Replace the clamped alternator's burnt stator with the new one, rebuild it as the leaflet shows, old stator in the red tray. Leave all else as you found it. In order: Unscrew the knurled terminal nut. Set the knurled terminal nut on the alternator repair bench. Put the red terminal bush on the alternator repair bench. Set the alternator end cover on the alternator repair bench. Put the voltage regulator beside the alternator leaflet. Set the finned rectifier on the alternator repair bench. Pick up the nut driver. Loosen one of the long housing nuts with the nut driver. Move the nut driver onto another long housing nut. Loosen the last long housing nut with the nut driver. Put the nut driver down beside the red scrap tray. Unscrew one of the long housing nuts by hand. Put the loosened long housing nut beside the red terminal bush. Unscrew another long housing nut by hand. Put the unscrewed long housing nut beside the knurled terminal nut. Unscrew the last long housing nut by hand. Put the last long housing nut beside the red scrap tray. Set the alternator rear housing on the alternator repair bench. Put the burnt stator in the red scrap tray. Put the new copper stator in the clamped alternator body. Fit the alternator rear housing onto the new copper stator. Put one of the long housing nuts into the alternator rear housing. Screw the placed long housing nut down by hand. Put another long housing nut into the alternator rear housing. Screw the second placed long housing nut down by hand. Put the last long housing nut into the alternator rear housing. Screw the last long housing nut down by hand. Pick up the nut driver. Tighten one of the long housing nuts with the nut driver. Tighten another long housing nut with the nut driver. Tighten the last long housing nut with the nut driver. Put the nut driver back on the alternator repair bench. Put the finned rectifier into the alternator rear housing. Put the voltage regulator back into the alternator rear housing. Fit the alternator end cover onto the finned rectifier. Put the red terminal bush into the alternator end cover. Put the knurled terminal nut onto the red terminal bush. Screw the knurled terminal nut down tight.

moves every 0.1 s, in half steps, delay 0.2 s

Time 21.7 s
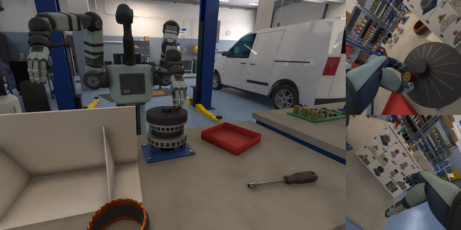C519 R387519405500600500532500405081t513490603i518589604m503590605r489590602e399460492 L502545416500600500471500596034t512484604i520437605m505437605r491466555e496466506

hold
L498498511
L493496528
L505496536e513490524
L526498529e526496519
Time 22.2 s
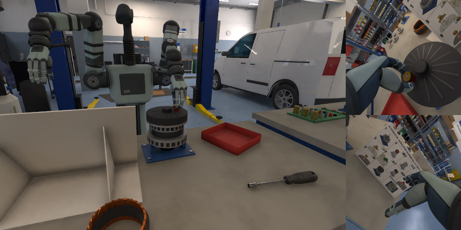C519 R387519405500600501532500405081t513490603i518589604m503590605r489590602e399460492 L503545417500600500471500596034t512484604i520437605m505437605r491466555e496466507

L540498504i499507499
L536498464i498511499
L511498445
L479502457i500501500
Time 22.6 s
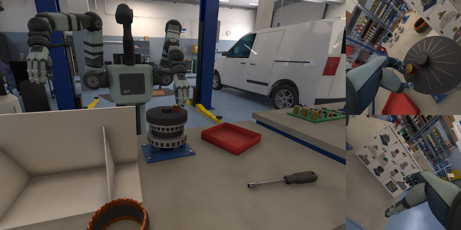C519 R387519405500600501532500405081t513490603i518589604m503590605r489590602e399460492 L506545421500600500471500596036t512484604i520433605m505436605r491466555e499465510

L457500478i500498501
L451496490t502500500
L447496509t509498501i500499500
L451498541t512493501
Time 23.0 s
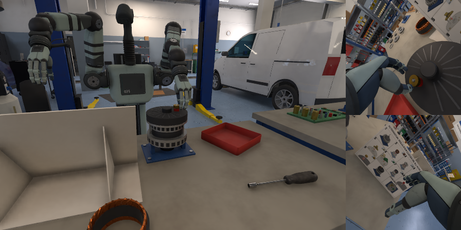C519 R388519405500600501532501405081t513490603i518589604m503590605r489590602e399460492 L505545412500600501471499596037t505487604i520438605m505437605r491466555e497468503

L481500555
L521498543t501498500
L548498527t498500500
L562500524m499506499
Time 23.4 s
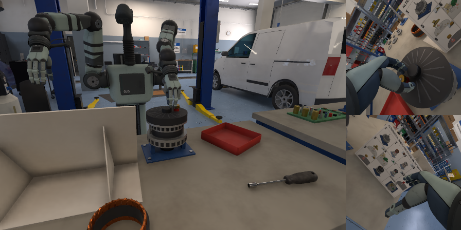C519 R387520405500600501532500405081t513490603i518589604m503590605r489590602e399460492 L497545418500600500471500596035t514484605i520437605m505436605r491466555e494465508

L556502505m498511498
L540502467m499506499
L510498447i499505500m500501500
L477500458i500501500m500499500
